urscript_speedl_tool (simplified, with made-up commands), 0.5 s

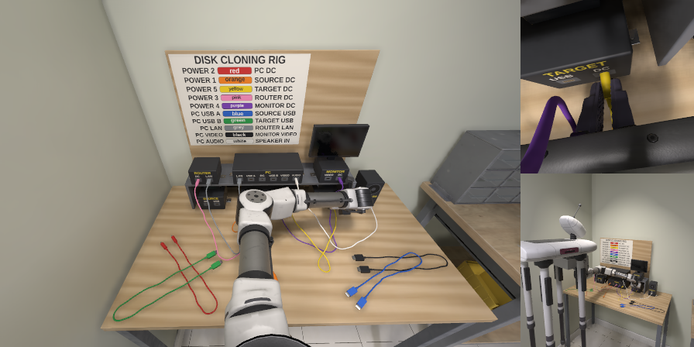R 319 625 581, -2 79 61, 100 0 3, 10. Base. Camera 672, 0 61 79, 100 0 0

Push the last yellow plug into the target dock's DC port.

speedl(in_tool([-0.001, 0.000, -0.001, 0.00, 0.01, 0.00]), a=5)
rq_move(201)
set_base([0.000, 0.000, 0.000])
